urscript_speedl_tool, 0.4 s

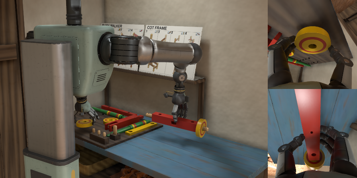R 245 580 1774, -1 100 2, 55 -2 84, 39, tips 0 -30 145, 23 27 146, 0 27 146, -23 27 146. L -296 650 1934, 2 93 38, -100 3 -3, 92, tips 0 56 145, 23 -52 147, 0 -54 147, -23 -81 144. Base. Camera 731, 0 23 97, 100 0 0

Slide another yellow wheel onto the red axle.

speedl(in_tool([0.000, 0.000, 0.000, 0.00, 0.00, 0.00]), a=5) # right
rq_move(205) # right
set_thumb([0.000, 0.000, 0.000]) # right
set_index([0.000, 0.000, 0.000]) # right
set_middle([0.000, 0.000, 0.000]) # right
set_ring([0.000, 0.000, 0.000]) # right
speedl(in_tool([-0.051, -0.109, -0.037, 0.47, 0.33, -0.36]), a=5) # left
rq_move(98) # left
set_thumb([0.000, 0.000, 0.000]) # left
set_index([0.000, 0.000, 0.000]) # left
set_middle([0.000, 0.000, 0.000]) # left
set_ring([0.000, 0.006, 0.002]) # left
set_base([0.000, 0.000, 0.000])
